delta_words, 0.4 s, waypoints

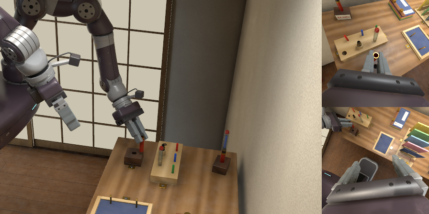R -202 548 917, 38 90 21, 47 1 -88, 94. L -12 796 1202, 53 71 -47, -67 1 -74, 15. Base. Camera 898, 3 49 87, 100 -7 0

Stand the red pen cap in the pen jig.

R right 0 tipaway 0 L down 3 tipaway 0 close 15 B500500500
